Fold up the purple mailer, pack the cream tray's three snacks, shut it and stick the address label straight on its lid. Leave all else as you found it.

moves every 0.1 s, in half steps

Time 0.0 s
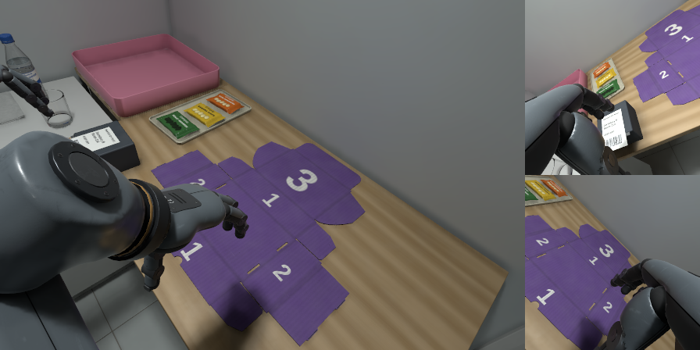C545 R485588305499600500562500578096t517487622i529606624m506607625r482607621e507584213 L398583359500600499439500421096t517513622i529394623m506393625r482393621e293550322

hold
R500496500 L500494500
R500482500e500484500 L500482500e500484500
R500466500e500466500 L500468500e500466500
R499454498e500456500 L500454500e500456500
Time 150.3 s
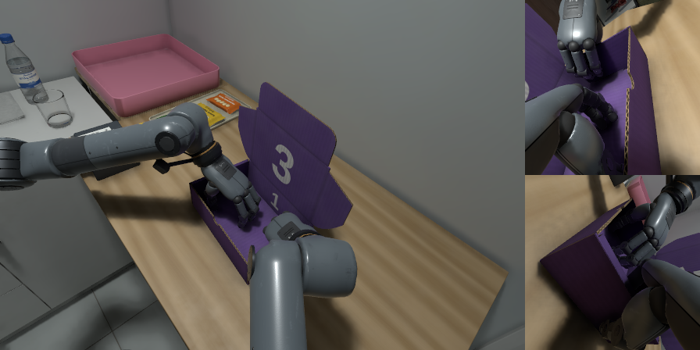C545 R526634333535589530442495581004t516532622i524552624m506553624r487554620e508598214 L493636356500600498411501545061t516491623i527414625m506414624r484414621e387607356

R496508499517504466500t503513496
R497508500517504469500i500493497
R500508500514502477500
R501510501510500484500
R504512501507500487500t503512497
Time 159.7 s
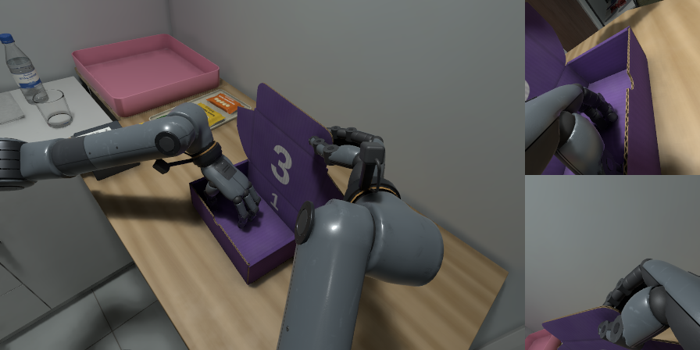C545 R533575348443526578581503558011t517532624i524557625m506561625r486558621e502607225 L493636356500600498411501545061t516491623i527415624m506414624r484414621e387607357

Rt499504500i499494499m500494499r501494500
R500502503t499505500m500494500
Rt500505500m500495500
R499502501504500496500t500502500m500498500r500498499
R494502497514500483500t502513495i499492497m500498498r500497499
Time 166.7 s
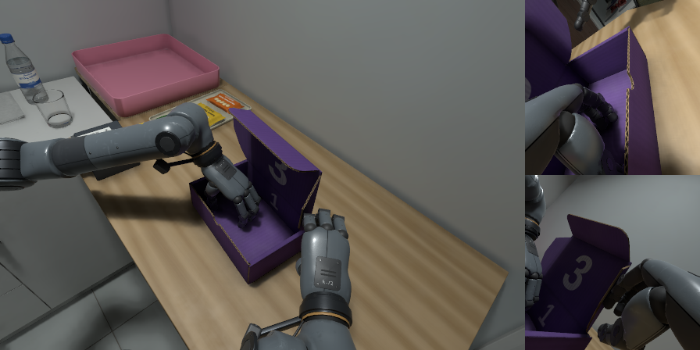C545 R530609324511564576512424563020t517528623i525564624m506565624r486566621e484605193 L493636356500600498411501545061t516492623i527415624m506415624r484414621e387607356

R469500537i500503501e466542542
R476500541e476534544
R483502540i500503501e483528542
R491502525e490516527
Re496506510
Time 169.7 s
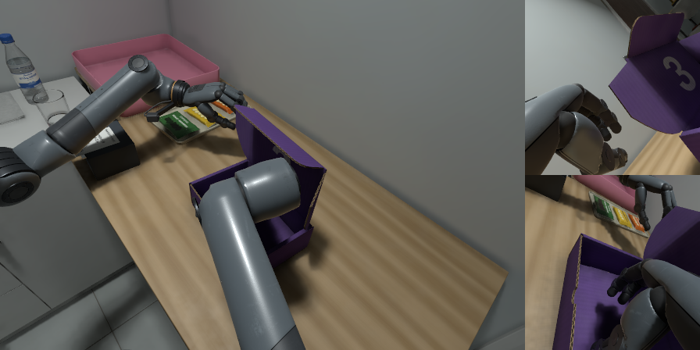C545 R502626344499600499486501599062t516507623i527586625m506586624r484586621e521586232 L493608407576564487437577508021t517472624i525435625m506435625r486434621e387610351

R501578504
R500556500
R500530500500500500500
R501510499
Ri500501500m500501501
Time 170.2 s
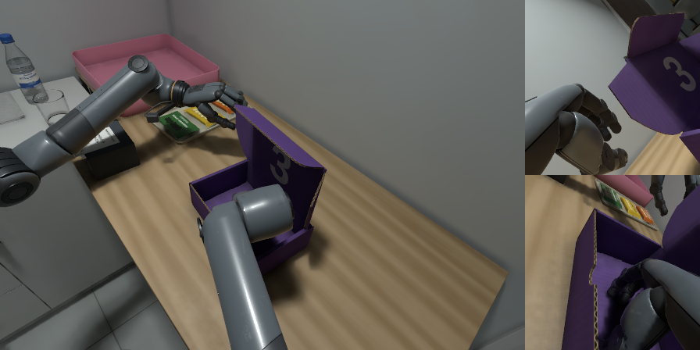C545 R502637345499600500486500599062t516507623i527585625m506585624r484586621e518591233 L493608407576564487437577508021t517472623i525435625m506435625r486434621e387610351

hold
hold
Rt501501500m500502501
L500498503
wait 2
Rt501502501
hold
Rm500503501
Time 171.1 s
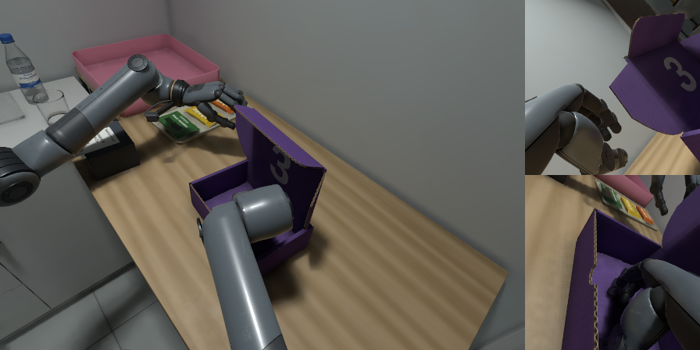C545 R502637345500600500485500599062t517507624i527586625m506586624r484586621e518591233 L493608407576564487437577508021t517472623i525435625m506435625r486434621e386610352

L501500501e489496508
Rm500503501 Le467488524
Le453478535
Rt501501500 Le452470539
Le455466539
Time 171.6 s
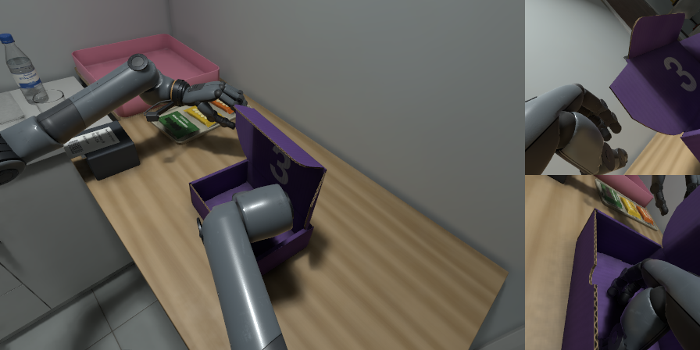C545 R502637345500600500485500599062t517507624i527586625m506586624r484586621e518591233 L493607407576564487436577508021t517472623i525435625m506435625r486434621e378606359

Le462462538
Le467462535
Rt501501499 L500502503e480474523
Rm500504501 Le493492507
hold
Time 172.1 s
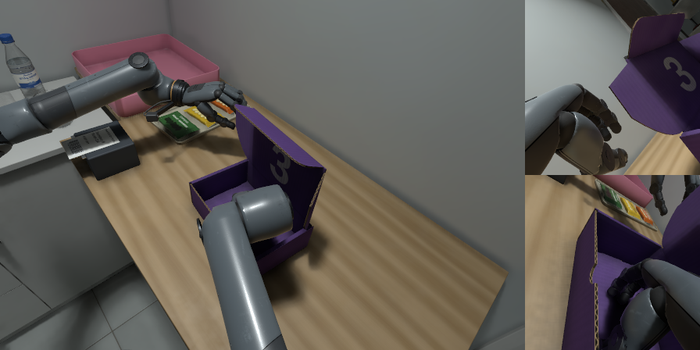C545 R502637345500600500485500599062t517508623i527586625m506586624r484586621e518591232 L493608407576564487436577508021t517472623i525435625m506435625r486434621e371598366

hold
L500500497
L499502482
Rt500499501 L493502465
Rm500502501 L483500460
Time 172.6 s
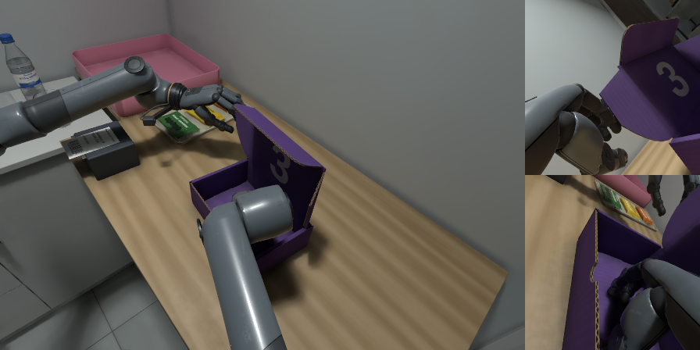C545 R502637345500600500486500599061t517509623i527586625m506587625r484586621e518591232 L492608402576564487436577508021t517472623i525435624m506435625r486434621e368599364

L473500462
L475500457e456500484
Rt499498500m500502501 L482498453e459498487
L488498450i500498501e465500487
Rm500502501 L495500449i500497501e472500489
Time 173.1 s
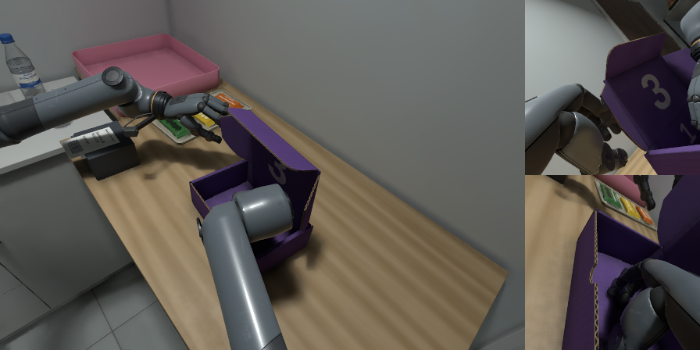C545 R502637345500600500486500599062t517508624i527586625m506587625r484586621e518591233 L485607391576564487436577508021t517472623i525435625m506435625r486434621e357600360

L504500451e480498491
Rt499498500 L513500453e489496497
L519500459e497496503
L524500465e504496507
Rt499497500 L530500470i500497500e511496509
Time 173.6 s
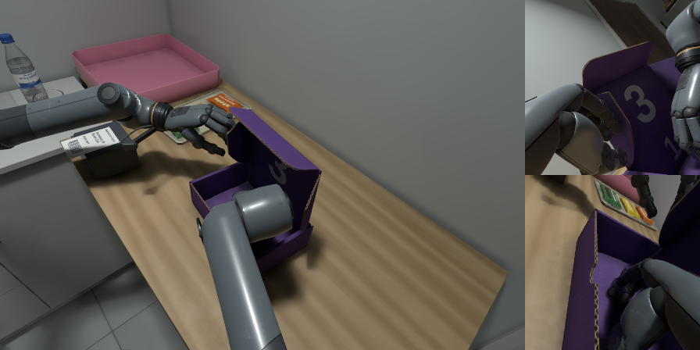C545 R502637345500600500486500599062t517508624i527586625m506587625r484586621e518591233 L489607380576564487436577508021t517472623i525435625m506435625r486434621e355599360

L530500476e514496509
L520500486e508498506
Le503500503
hold
hold
Rt500498499 L483502531
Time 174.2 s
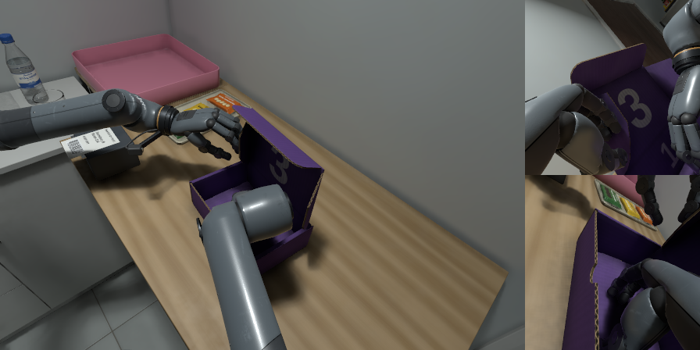C545 R502637345500600500486500599063t517507624i527586625m506587625r484586621e518591232 L492607377576564487436577508021t517472623i525434624m506435625r486434621e357598361

Rm500501500 L464502561
L463502571
R501504496 L473502569i500500501
R503478494 L484502558i500502500
R504444496t500501500m500500501 L491500542
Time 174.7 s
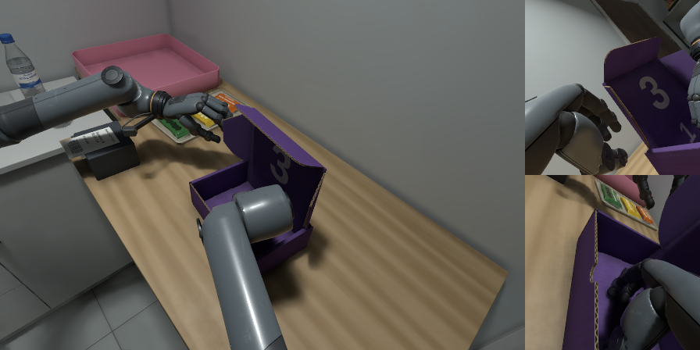C545 R502636344499600499486501599065t517506623i527586625m506588625r484586621e518590232 L485608393576564487437577508022t517472623i525433625m506435625r486434621e357600360

R504414496t500501501m500499500 L496500524
R503408492t500502501 L497500508
R509416480501500501500
R511432466504500501500t500501500
R519454442507502501500 L500500500
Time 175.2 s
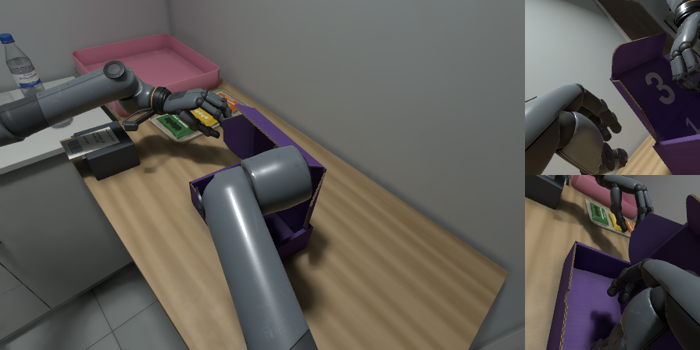C545 R504614340499600501486499599063t517507624i527586625m506587625r484586621e523582229 L484608397576564487437577508021t517472623i525434625m506435625r486434621e358600361

R523470424511504500500
R529480415513502499500
R536482417514502497500t500497500i500502500m500502500r500503500
R544482425516500490500
R553482434517498483500i500502500
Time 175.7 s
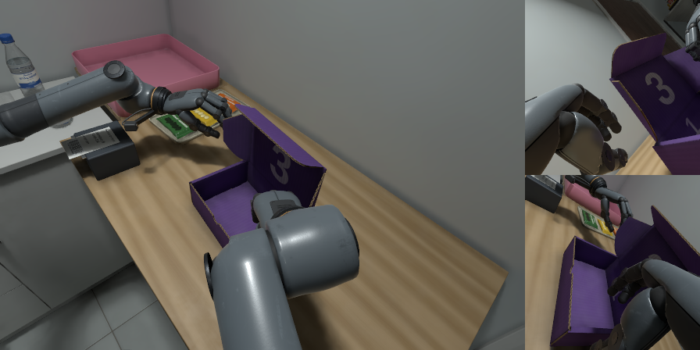C545 R513607319503599515488486598066t517506624i527588625m506588625r484588621e518571199 L484607397576564487436577508021t517472623i525434625m506435625r486434621e359600361

R561482442518498476500
R567480451520498472500
R567480459518498473500
R565482466516498479500
R558484476511500492500
